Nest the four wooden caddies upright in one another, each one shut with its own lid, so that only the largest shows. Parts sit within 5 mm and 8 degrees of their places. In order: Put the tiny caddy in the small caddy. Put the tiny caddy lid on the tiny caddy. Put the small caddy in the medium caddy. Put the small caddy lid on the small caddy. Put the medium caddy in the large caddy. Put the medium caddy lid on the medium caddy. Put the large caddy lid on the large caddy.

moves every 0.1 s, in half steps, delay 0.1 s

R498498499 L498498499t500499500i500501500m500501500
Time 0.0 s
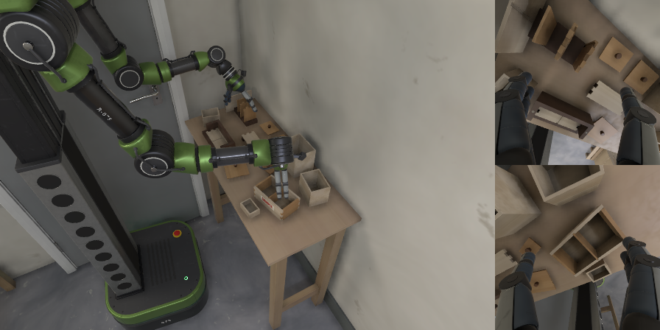C547 R521723443507599508503507400126t500425646i512574647m488574647e432657410 L484723550515599503582489443126t500575645i512426647m488426647e384661520

R498484499502500494500 L487494489503506497500t500491500i500509500m500509500
R496462499502500486500 L469488473507516490500t500488500i500512500m500512500
R494430498503500478500 L445484454515530479500t500489500i500511500m500511500
R492396500505498472500 L429484440523544467500t500489500i500511500m500511500
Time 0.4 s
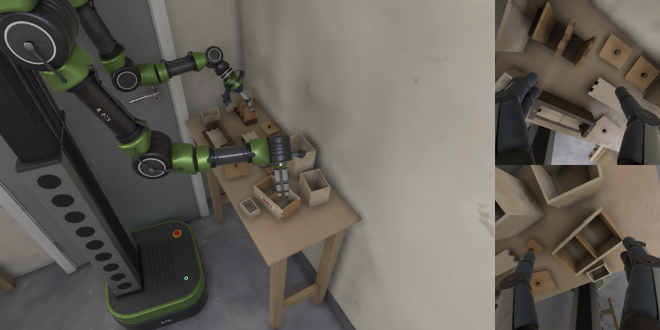C547 R521720443511599508504508400126t500425646i512574647m488574647e431658410 L482722548518598504578488439112t500565646i512436647m488436647e381662519

R491382501506498466500 L417484430526556464500t500489500i500511500m500511500
R492386504508498463500 L413486424528564471500t500489500i500511500m500511500
R493412508505498464500 L413488423524570489500t500489500i500511500m500511500
R497442516505500472500 L418488422518570508500t500489500i500511500m500511500
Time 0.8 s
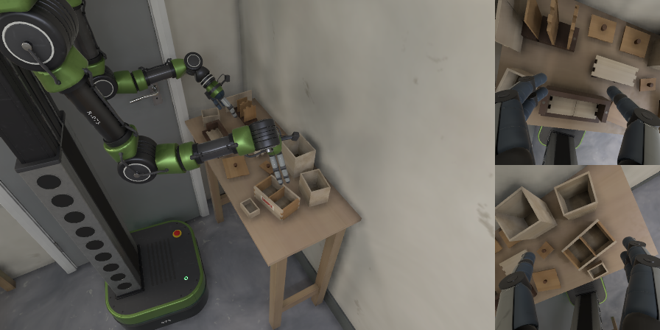C547 R520701444530595512507510401126t500425646i512574647m488574647e421661408 L469719536538592510553487416087t500553646i512449647m488449647e363663509

R500470515503500482500 L426490429511566531500t500489500i500511500m500511500
R499488510 L436490438503558549500t500489500i500511500m500511500
L443490447499548556500t500488500i500512500m500512500
R497498501 L449488455497540556500t500488500i500512500m500512500
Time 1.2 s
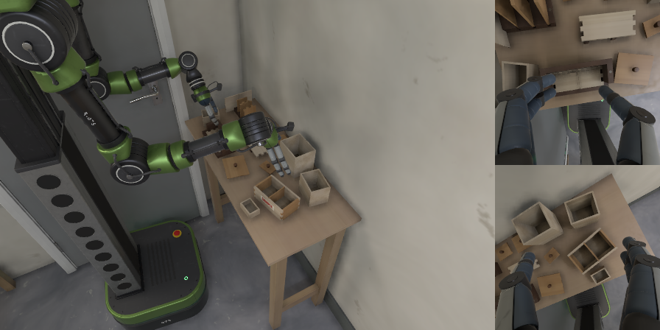C547 R521696446540591513508511401126t500425646i512574647m488574647e416662408 L456718524525597504519499402061t500540646i512461647m488461647e358663507

L456490461496530545500t500488500i500512500m500512500
L462492467499522531500t500487500i500513500m500513500
L472494476498514518500t500487500i500513500m500513500
Lt500487500i500513500m500513500
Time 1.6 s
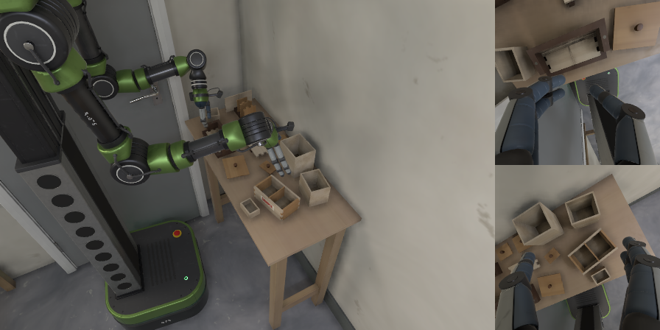C547 R521696446540591513508511401126t500425646i512574647m488574647e416662408 L449717518502600500502500400032t500525646i512476647m488476647e364663510

Lt500497499i500503499m500503499
Lt500493497i500506498m500506498
Lt500498499i500502499m500502499
Lt500494498i500505499m500505499
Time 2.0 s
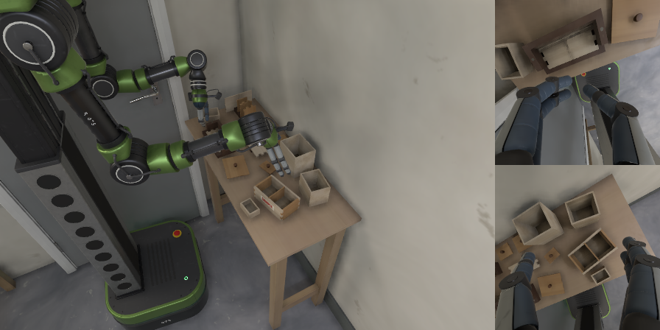C547 R521696446540591513508511401126t500425646i512574647m488574647e416662408 L448716517500600500500500400014t500515644i512484646m488484646e365663510

Lt500492498i500506499m500506499
Lt500491497i500507498m500507498
L496498499t500503502i500498501m500498501
R496498499 Lt500501501i500501500m500501500
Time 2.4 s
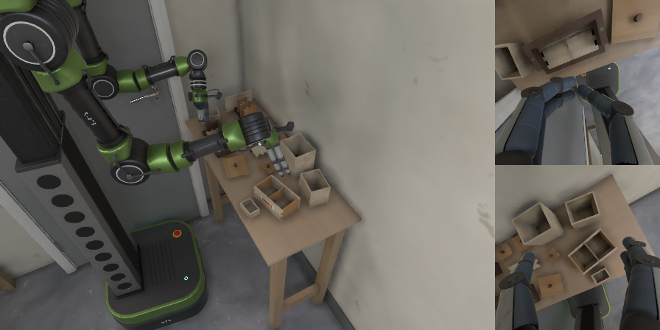C547 R521696446540591513508511401126t500425646i512574647m488574647e416662408 L448716517500600500500500400000t500507642i512491645m488491645e365663510

Lt500506503i500496502m500496502
Lt500499500i500501500m500501500
Lt500496498i500503499m500503499
Lt500502501i500500501m500500501
hold
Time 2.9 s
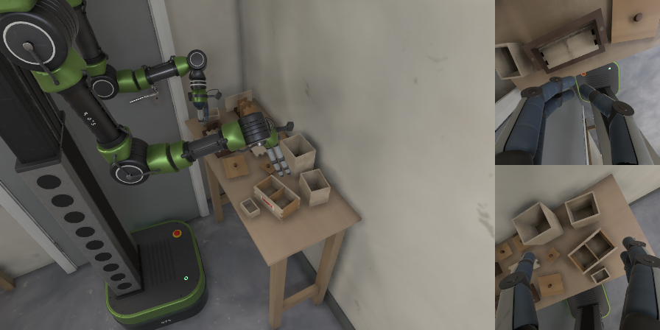C547 R520696446540591513508511401126t500425646i512574647m488574647e415662408 L447716517500600500500500400003t500510644i512489646m488489646e365663510

R497498501 Lt500504502i500498501m500498501 B500499500
B502494497
B504484493
B507472489
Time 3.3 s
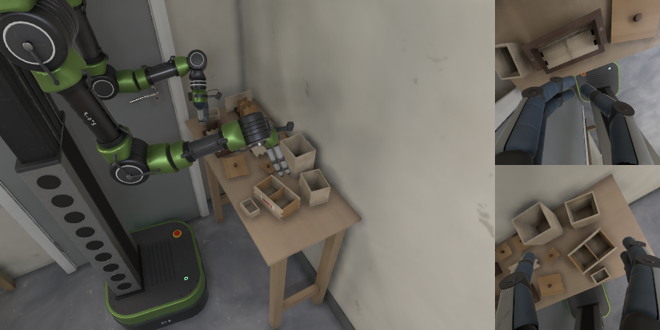C547 R521695445540591513508511401126t500425646i512574647m488574647e416662407 L448716516500600500500500400007t500513645i512488647m488488647e365663510

B510461485
B512452481
B513445477
B514440475
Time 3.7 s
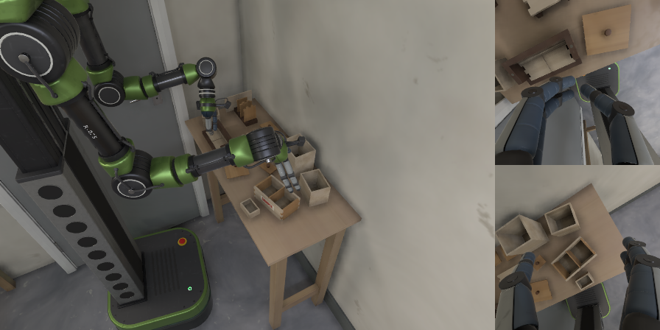C547 R527695429540591511504511401126t500425646i512574647m488574647e422662391 L457716503500600499496499400007t500513645i512488646m488488646e376663496

B514438474
B514437475
B514438475
B514442476
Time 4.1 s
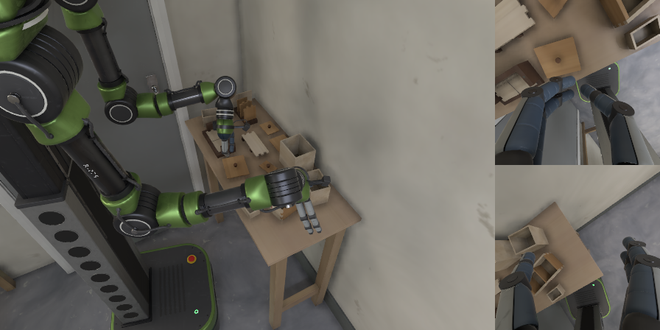C547 R540696389541591508496511401126t500425646i512574647m488574647e431662364 L476716468500600500488500401007t500513645i512488646m488488646e393663471

B513447478
B511454481
B509463485
B507474489
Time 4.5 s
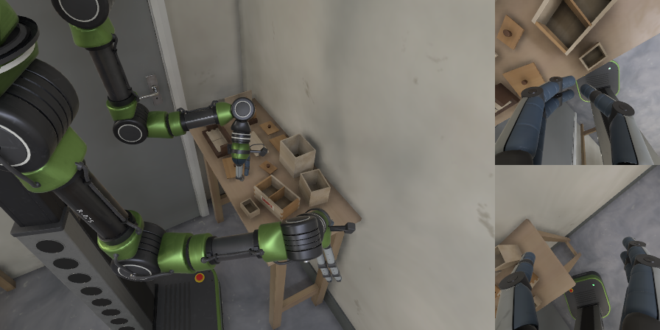C547 R548696356541591506489512401126t500425646i512574647m488574647e437662339 L489716439499600500481500402007t500513645i512488646m488488646e406663449

B504485494
hold
hold
R497498503498500499500
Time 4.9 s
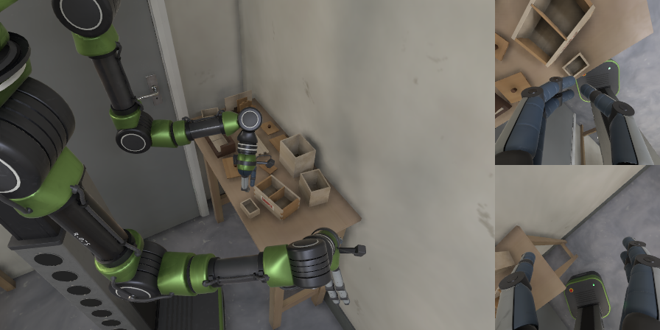C547 R550696345542591505487512402126t500425646i512574647m488574647e439662331 L493716430500600500479500402007t500513645i512488646m488488646e410663441

hold
R500500494
hold
hold
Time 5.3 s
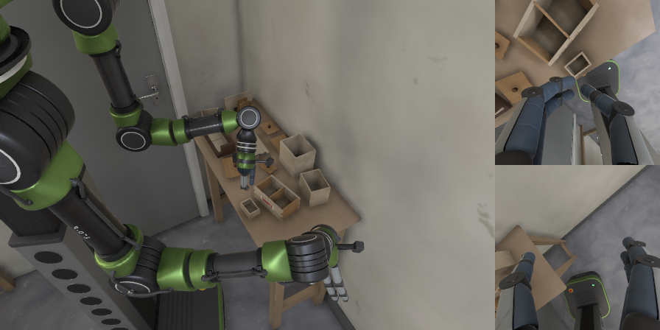C547 R549696347542591504487511401126t500425646i512574647m488574647e439662331 L493716431500600500479500402007t500513645i512488646m488488646e410663442

hold
hold
L497518501
L498540499
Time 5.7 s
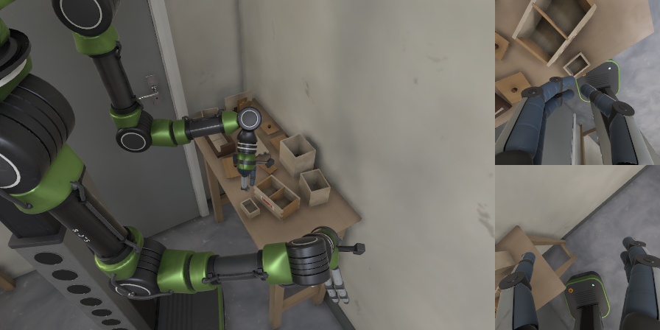C547 R549696346542591505487511401126t500425646i512574647m488574647e439662331 L493716431500600500479500402007t500513645i512488646m488488646e410663442

L499570497
L499588497
L499590497
L498582499
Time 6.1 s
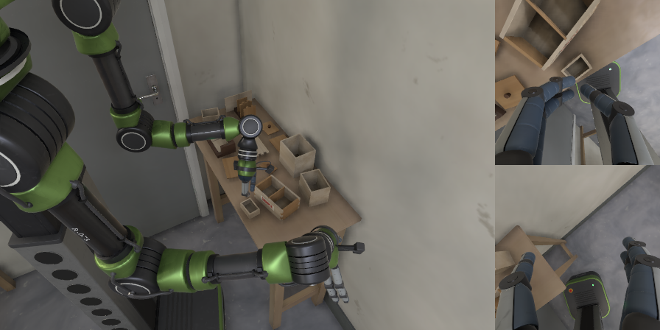C547 R549696346542591504487511401126t500425646i512574647m488574647e439662331 L493724431499600500479500402007t500513645i512488646m488488646e411663442

L497562501501502498500
L497542501
L497522501
hold
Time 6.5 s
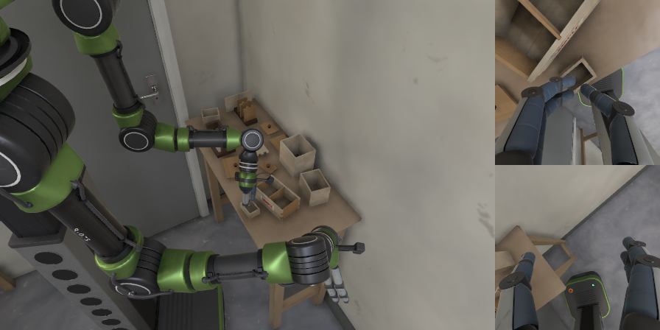C547 R549696346542591504487511401126t500425646i512574647m488574647e439662331 L493737431500600500479500402007t500513645i512488646m488488646e412663442

L498502499
hold
hold
L499510497t500495500i500505500m500505500
L501520498498498499500
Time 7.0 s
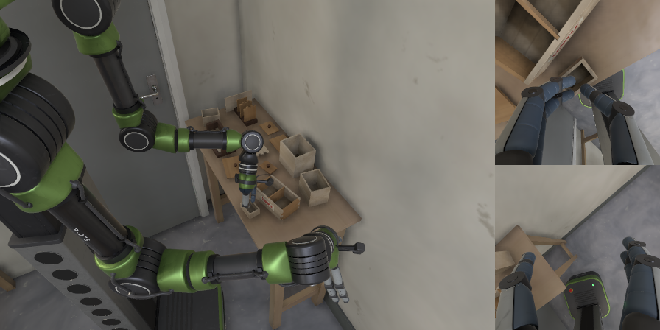C547 R549696346542591505487511401126t500425646i512574647m488574647e439662331 L493739431500600500478500402007t500513645i512488646m488488646e413663442

L501528498t500495500
L501528498t500495500i500505500m500505500
L498522499t500497498i500502499m500502499
L498514499t500493497i500505498m500505498
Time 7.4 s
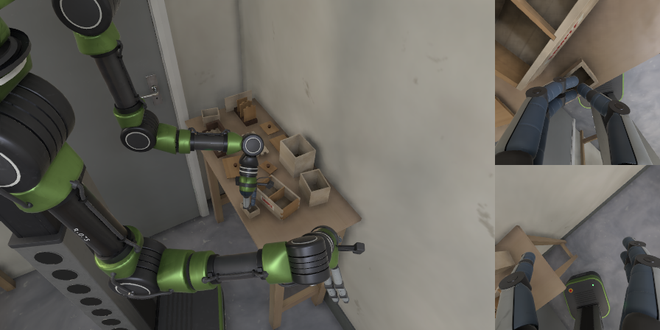C547 R549696346542591504487511401126t500425646i512574647m488574647e439662331 L493743430500600499479499402000t500507646i512493647m488493647e414663442

Lt500490495i500508496m500508496
Li500508497m500508497
Lt500497499i500503499m500503499
Lt500500501i500501500m500501500
hold
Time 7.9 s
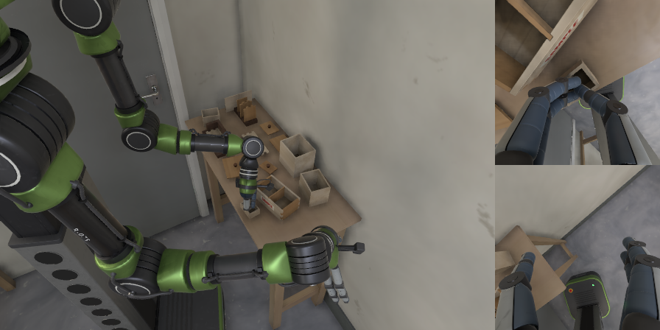C547 R549696346542591505487511401126t500425646i512574647m488574647e439662331 L493745430500600499479499402000t500505645i512496646m488496646e414663442

Lt500499500
Lt500499499i500501500m500501500
Lt500503500i500497500m500497500
L498500499t500507500i500493500m500493500
Lt500508500i500492500m500492500
Lt500507501i500493501
Lt500507501i500492502
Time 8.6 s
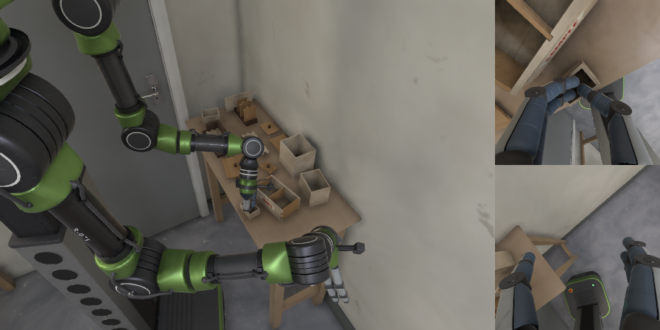C547 R549696346542591505487511401126t500425646i512574647m488574647e439662331 L493745430500600499479499402000t500508644i512494645m488491646e414663442

Lt500508502i500490503
Lt500509503i500489504
L497488501t500509503i500487504
L497468501t500510503i500485505
L496436505501504498500t500510503i500483505
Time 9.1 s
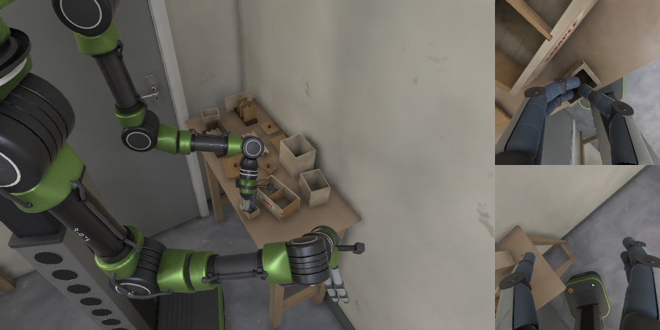C547 R549696346542591505487511401126t500425646i512574647m488574647e439662331 L493745430500600499479499402001t500510644i512495644m488487646e414663442

L494398513501510498500t500511503i500482506
L486386539501520490500t500512503i500480506
L470400576504532480500t500513504i500479506
L456432612510542469500t500514504i500477506
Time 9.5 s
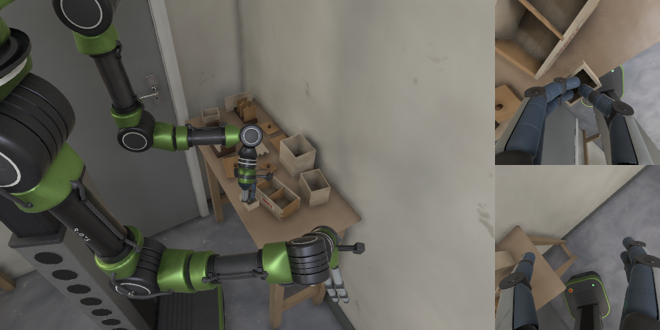C547 R549696346542591505487511401126t500425646i512574647m488574647e439662331 L493731432502600500474500403001t500510644i512495644m488487646e410663442

L447462634519548460500i500475507
L445482642528552456500t500515505i500474507
L445494642540552460500t500516505i500472507
L445500642551554470500t500517505i500471507
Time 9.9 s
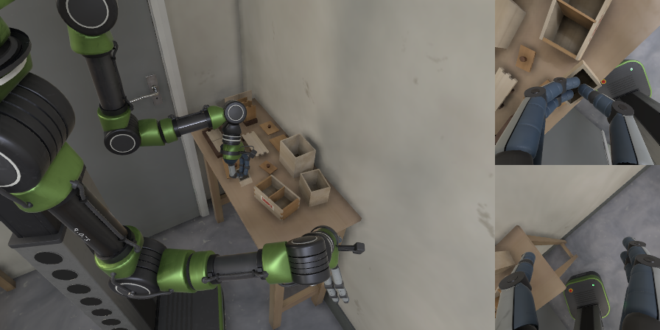C547 R549696346542591505487511401126t500425646i512574647m488574647e439662331 L487722450520598503455512411001t500510644i512495644m488487646e399663438

L447502643560554481500t500518505i500469507
L447500643563556499500t500519505i500467508
L448500645560556515500t500520505i500466508
L450500648556554528500i500464507
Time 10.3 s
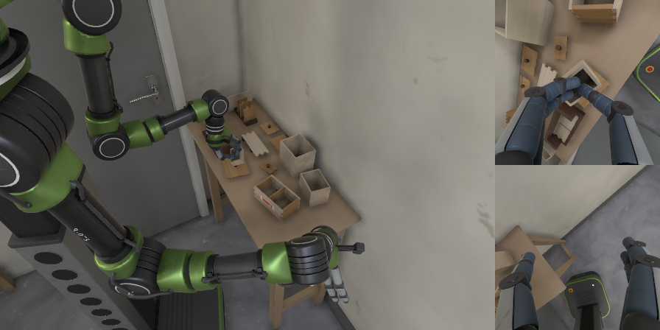C547 R549695346542591505487511401126t500425646i512574647m488574647e439662331 L478722477541589521434545440001t500510644i512495644m488487646e393661431

L451500650551554537500t500521505i500463507
L451498650543554543500t500522505i500461507
L451498650536556547500t500523505i500460507
L450498652522556551500t500524505i500458507
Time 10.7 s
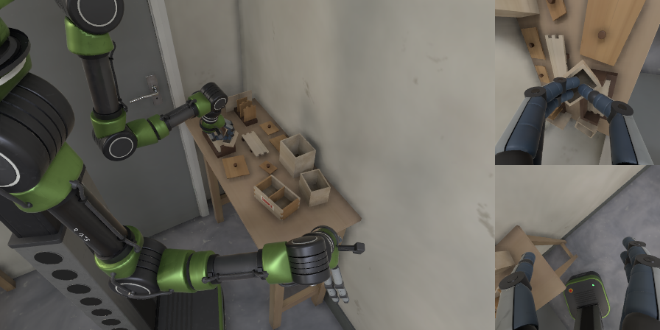C547 R549696346542591505487511401126t500425646i512574647m488574647e439662331 L471722502536587535413544479001t500510644i512495644m488487646e399662432

L450498652506558554500t500525506i500456507
L452498655491558556500t500526506i500455507
L451498657477556554500t500527506i500453507
L451496657469556547500i500452506
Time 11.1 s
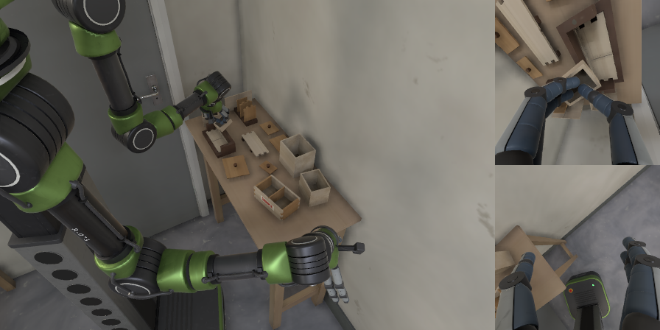C547 R549695346542591505487511401126t500425646i512574647m488574647e439662331 L463722527521593531402518512001t500510644i512495644m488487646e411663442

L449496656465554539500t500528506i500450506
L450498646468548530500t500529506i500449506
L456502629475540519500t500530505
L465508598484530512500t500531505i500449505
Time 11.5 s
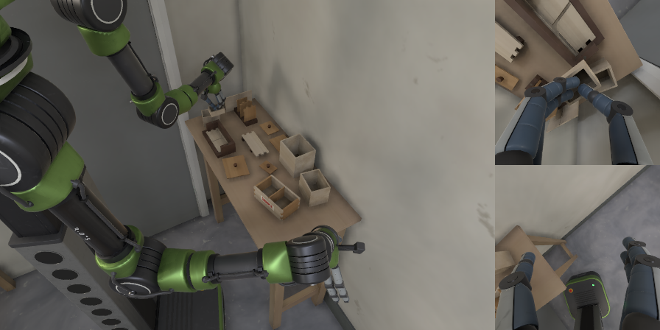C547 R549696347542591504487511401126t500425646i512574647m488574647e439662331 L455722552505600508409501540002t500509644i512494644m488487646e425659465

L475514566492522506500t500532505
L485516535497514503500t500533505
Lt500534505
Lt500535505
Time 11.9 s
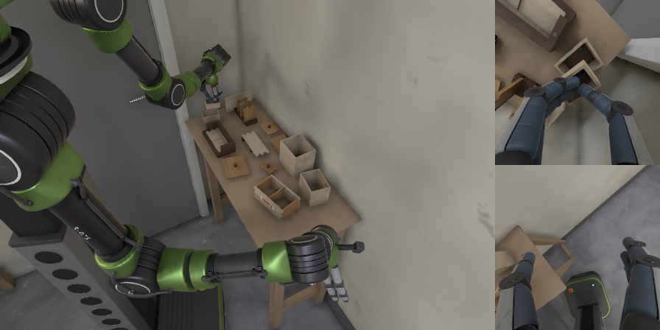C547 R549695347542591504487511401126t500425646i512574647m488574647e439662331 L451724565500600500415500553002t500510644i512495644m488487646e429654479

L497500501
Li500448506
hold
Lt500535506
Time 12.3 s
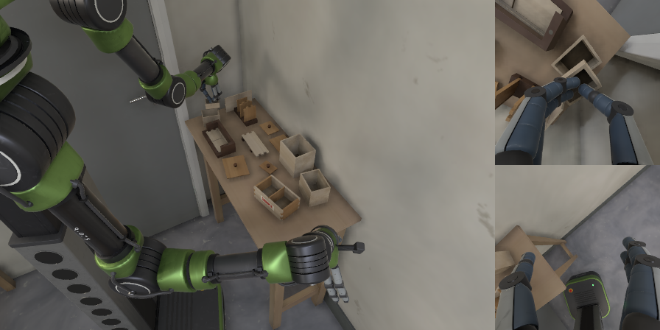C547 R549695347542591504487511401126t500425646i512574647m488574647e439662331 L450725566500600500416500554002t500510644i512495644m488487646e429654479

L493502487500498500500
L484508470501494498500t500536506
L481516460503492499500
L483522467503492499500
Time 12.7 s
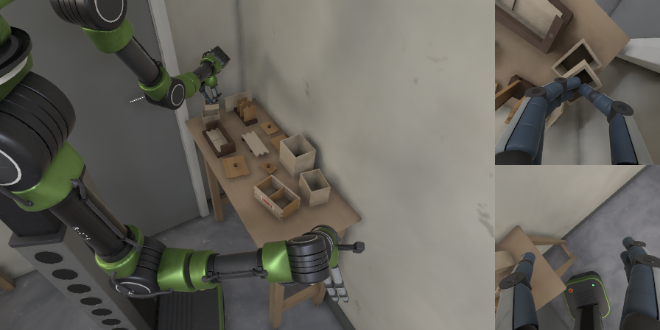C547 R549695347542591504487511401126t500425646i512574647m488574647e439662331 L449726564500600500415500553002t500511645i512496644m488487646e428654478

L490526480t500535505
L496532492
L497540497
L498542499
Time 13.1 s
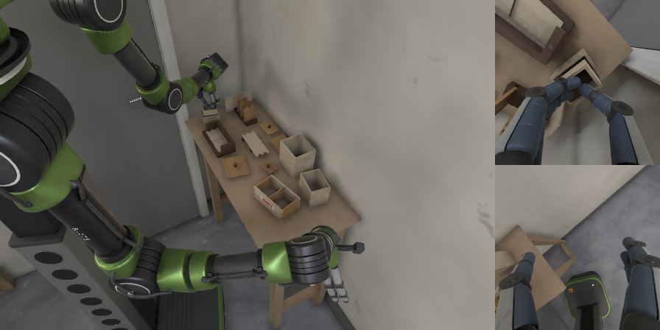C547 R549695347542591504487511401126t500425646i512574647m488574647e439662331 L448730561501600501414500550002t500511645i512496644m488487646e426656475

L498540499
L496532499
L497524497
L497516497
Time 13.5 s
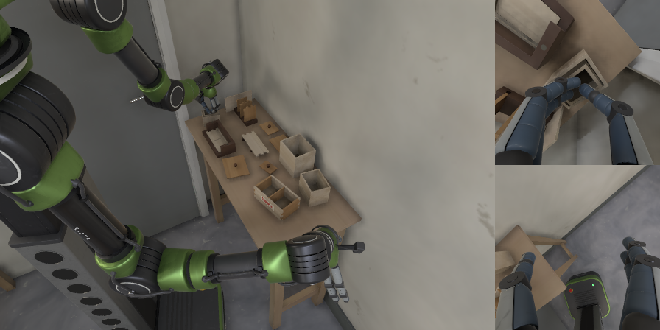C547 R549695347542591504487511401126t500425646i512574647m488574647e439662331 L448738561500600501414500550002t500511645i512496644m488487646e427655477

L499510497
hold
hold
hold
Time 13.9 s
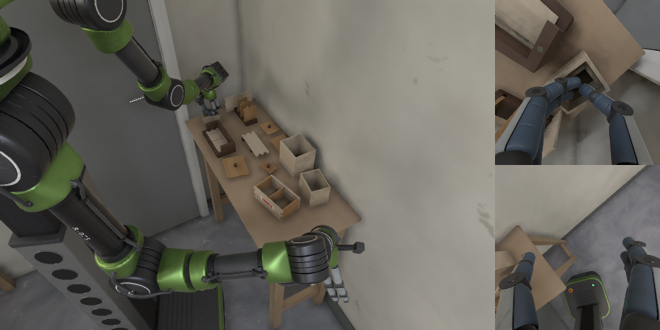C547 R549695347542591504487511401126t500425646i512574647m488574647e439662331 L448740561501600501414500550002t500511645i512496644m488487646e428655477

hold
hold
Lt500534505
L499498496
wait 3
Lt500513505i500475509m500503500
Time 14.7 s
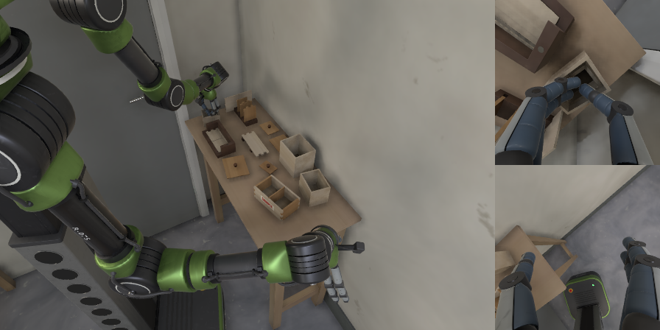C547 R549695347542591504487511401126t500425646i512574647m488574647e439662331 L448740560501600501414500550002t500511645i512496644m488487646e428655477

Lt500500502i500492505m500504500
L496496499t500497500i500497503m500504500
Lt500496500i500500501m500504500
Lt500497500m500504501
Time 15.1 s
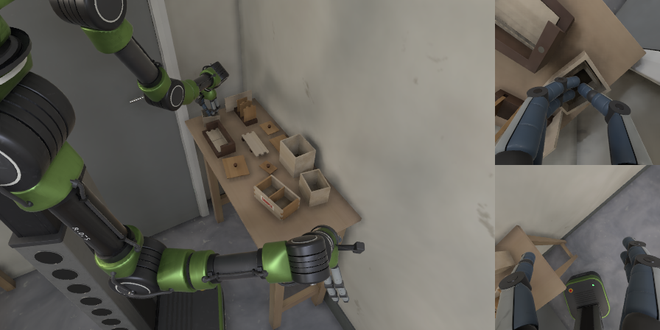C547 R549695347542591504487511401126t500425646i512574647m488574647e439662331 L448740560501600501414500550000t500508646i512494646m488490646e428655477

Li500502500m500504500
Lt500497499i500502499m500502499
L498498499t500493497i500506498m500504498
Lt500490495i500508497m500506497
Lt500490495i500509497m500507497
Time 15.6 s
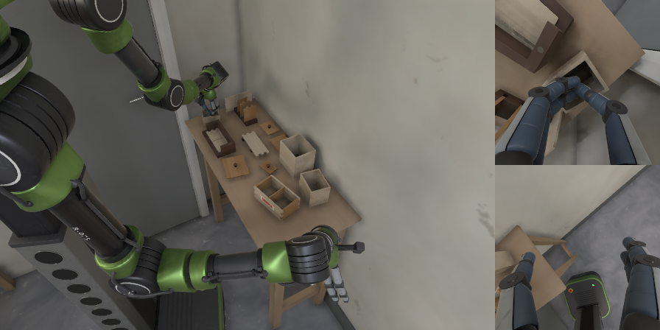C547 R549695347542591504487511401126t500425646i512574647m488574647e439662331 L447740561501600501414500550000t500504645i512496646m488495646e428655477

Li500508497m500506497
Lt500495498i500505498m500503499
Lt500499500i500501499m500499500
L499486497
L499474497
L497458497m500501500
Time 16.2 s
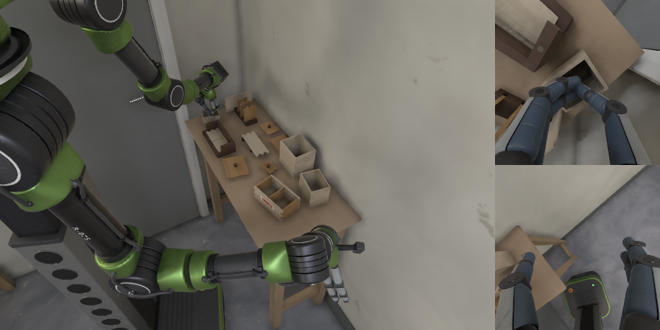C547 R549695347542591504487511401126t500425646i512574647m488574647e439662331 L447739561501600501414500550000t500504645i512496646m488494646e428655477

L497450497t500498499i500503499
L497454497
L498464499
L499478497
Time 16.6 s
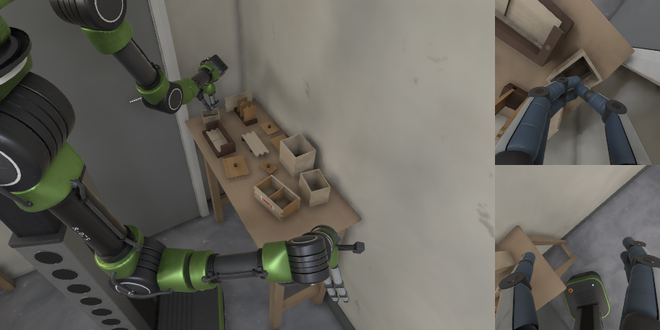C547 R549695347542591504487511401126t500425646i512574647m488574647e439662331 L447732561501600502414500550000t500504645i512496646m488494646e426656475

hold
Li500502499
hold
hold
L502472492
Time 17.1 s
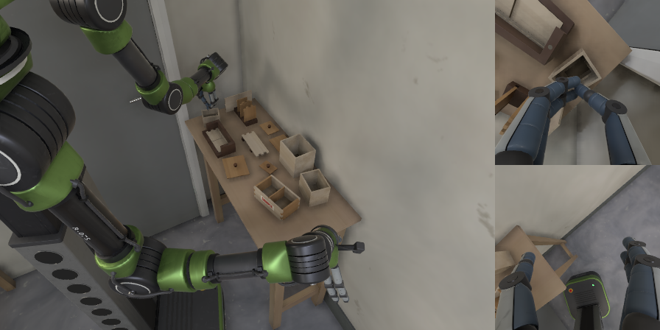C547 R549695347542591504487511401126t500425646i512574647m488574647e439662331 L447730561501600501414500550000t500504645i512496646m488494646e426656474

L512446483505502497500t500502500i500499500m500498500
L536430453516506495500t500510500i500492500m500492500
L561436419528510490500t500515500i500487500m500488500
L582454392539514483500t500514500i500487500m500489500
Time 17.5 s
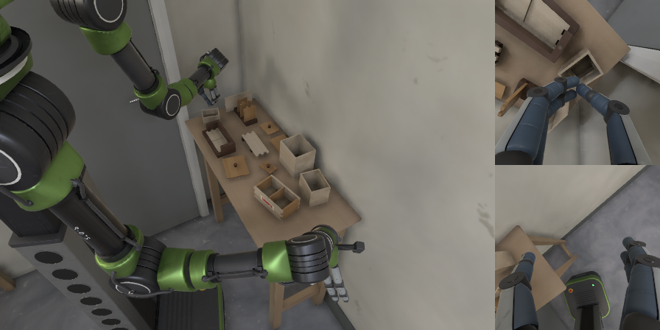C547 R549695347542591504487511401126t500425646i512574647m488574647e439662331 L451722557502600506414499552000t500509645i512492646m488491646e425658470

L593474378545516476500
L596488373542516473500
L598496374534518473500
L598500376520520477500
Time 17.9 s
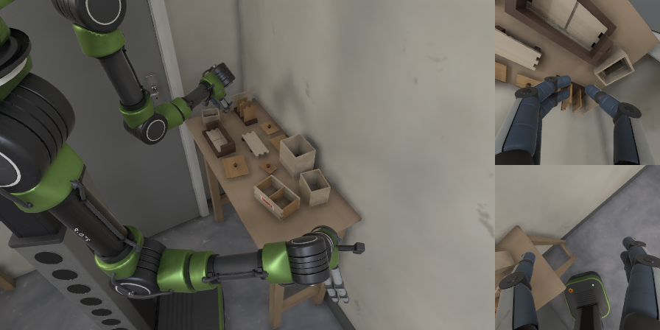C547 R549696346542591504487511401126t500425646i512574647m488574647e439662331 L466717538515594529419495558021t500520645i512482646m488482646e416663448

L601500377506520481500
L601500379496520486500
L603500379490520493500
L603500379480520502500
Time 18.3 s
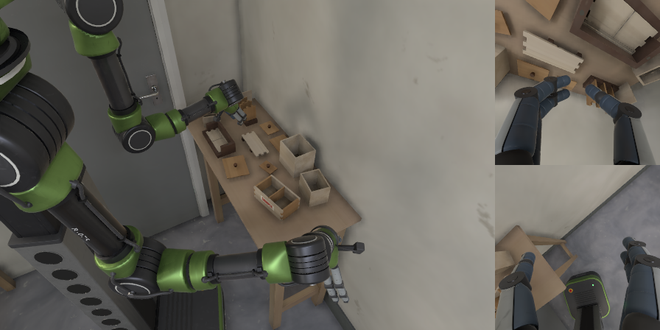C547 R549695347542591504487511401126t500425646i512574647m488574647e439662331 L483717517528591531425500566022t500520645i512481646m488482646e409663440

L605500378472520514500
L605506380466520529500
L604518384465518539500
L592548399468516542500
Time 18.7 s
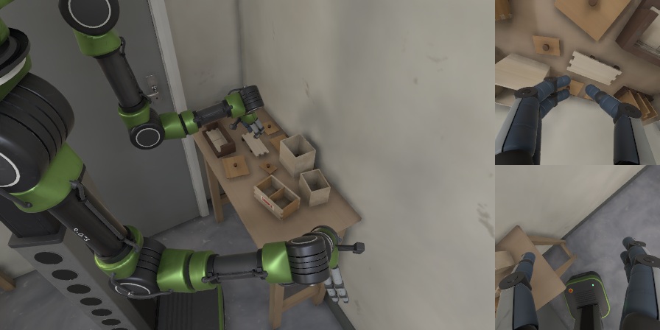C547 R549695346542591504487511401126t500425646i512574647m488574647e439662331 L500718497521597515433503574022t500520645i512481646m488482646e417663444

L574578418473514538500
L543596449483510528500
L519596474
L503580490
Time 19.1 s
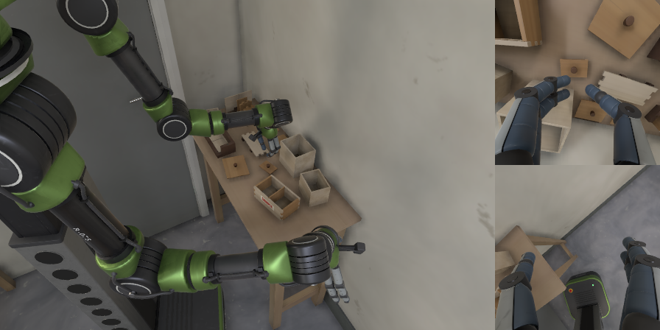C547 R550696347542591504487511401126t500425646i512574647m488574647e439662331 L511729485502600502438500578022t500520645i512481646m488482646e438659449

L499558497498502499500
L498532499
hold
hold
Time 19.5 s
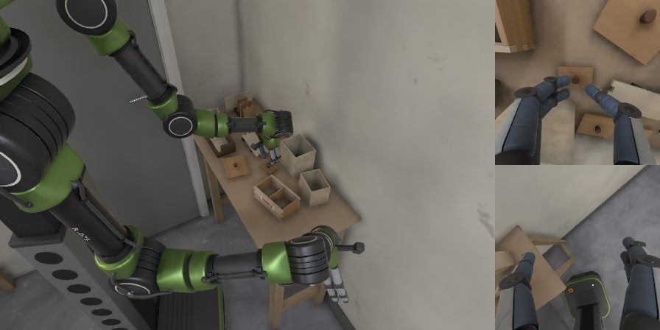C547 R549695346542591504487511401126t500425646i512574647m488574647e439662331 L512741484500600500439500579022t500520645i512481646m488482646e443658450

L498500499500500500500
hold
hold
L496508499
L495520496
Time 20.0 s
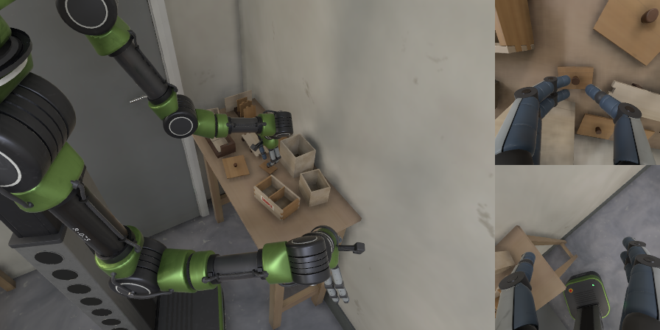C547 R549696346542591504487511401126t500425646i512574647m488574647e439662331 L512741484500600500439500579022t500520645i512481646m488482646e443658450

L497528497
L496528499
L498522499
L498514499
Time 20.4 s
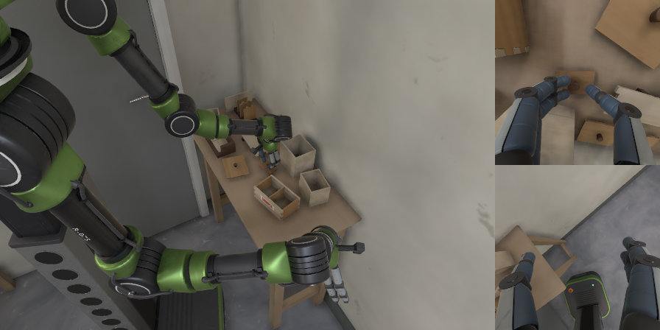C547 R549696346542591504487511401126t500425646i512574647m488574647e439662331 L511746483500600500439500579022t500520645i512481646m488482646e444657450

hold
L498502499
hold
hold
hold
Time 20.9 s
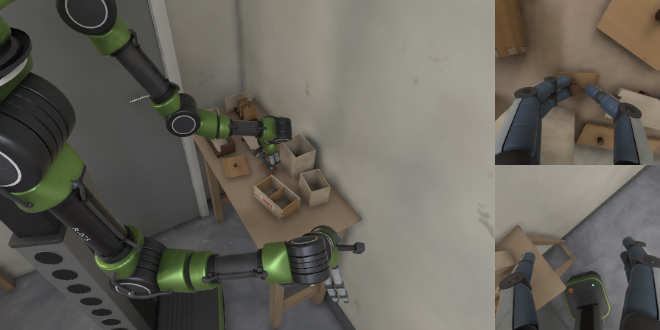C547 R549695346542591504487511401126t500425646i512574647m488574647e439662331 L511747483500600500439500579022t500520645i512481646m488482646e445657450

hold
hold
L497500501
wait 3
Lt500496500i500504500m500504500
hold
Li500504500
Lt500496500i500504500m500504500
